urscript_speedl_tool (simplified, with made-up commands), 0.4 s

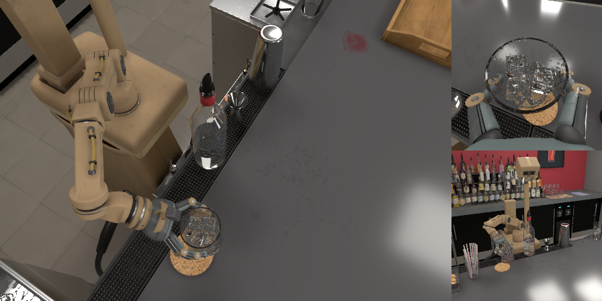R -32 679 150, 84 53 -13, -15 0 -99, 73, tips 0 -43 123, 10 43 123, -10 44 123. Camera 797, 2 90 44, 100 -2 0

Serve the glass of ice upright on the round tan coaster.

speedl(in_tool([-0.087, 0.058, -0.015, -0.11, -0.01, 0.09]), a=5)
rq_move(116)
set_thumb([0.000, 0.000, 0.000])
set_index([0.000, 0.000, 0.000])
set_middle([0.000, 0.000, 0.000])
